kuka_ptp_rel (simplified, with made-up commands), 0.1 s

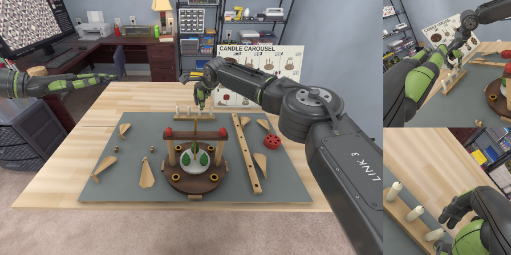R joints 95 4 -104 39 89 -52 24, 710 -34 93, -1 -1 -100, 97 26 -1, 24, tips 15 27 124, 24 66 125, 6 66 125, -10 41 66, -21 39 60. L joints 80 75 -64 95 135 -60 -23, 475 269 239, -2 -56 -83, -71 59 -38, 29, tips 56 -104 74, 27 -143 97, 4 -153 102, -18 -145 97, -40 -123 85. Torso joints 424. Base. Head 0 42. Camera 108 3 500, 74 0 -67, 0 -100 0

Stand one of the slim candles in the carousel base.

R: PTP_REL {A1 -0.62, A2 -0.15, A3 0.02, A4 -0.33, A5 -0.32, A6 0.45, A7 -0.02}
R: GRIP(23.6)
L: GRIP(29.8)
